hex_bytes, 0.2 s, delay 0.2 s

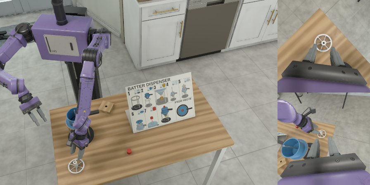R -495 1086 799, 50 68 -53, -72 -1 -69, 30. L -335 1270 718, -24 92 -32, -80 0 60, 45. Base. Camera 2132, 0 74 68, 100 0 0

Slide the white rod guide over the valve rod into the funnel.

800800800800800800AF8809801958800800800848800800800
